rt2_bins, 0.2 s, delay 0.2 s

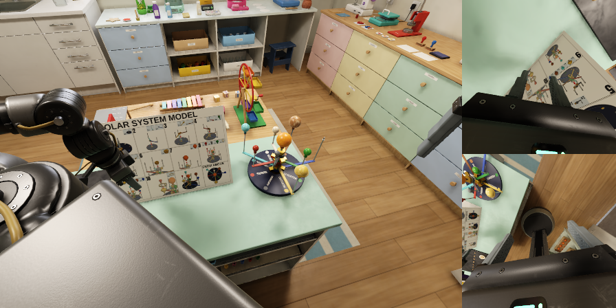R 441 -119 471, 0 0 -100, 0 -100 0, 110. L 230 515 141, 16 -3 -99, 21 98 0, 43. Base. Head 36 48. Camera 114 47 682, 54 39 -74, 59 -81 0

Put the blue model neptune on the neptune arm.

0 128 128 128 128 128 128 0 92 154 129 128 122 153 155 128 128 128 128 128
